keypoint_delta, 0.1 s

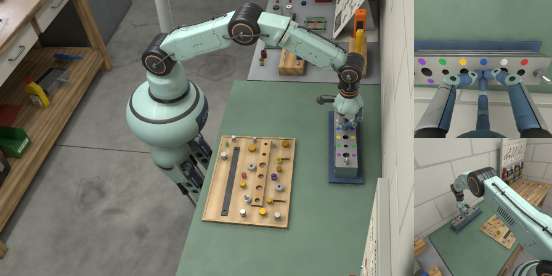R 293 1177 1091, -1 100 0, 64 0 77, 5, tips 0 -10 146, 10 5 146, -10 6 146. Base. Camera 1270, -12 72 68, 99 16 0

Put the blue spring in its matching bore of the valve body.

R500505500503500505496500496t500511494i485492491m515492491 B500500500
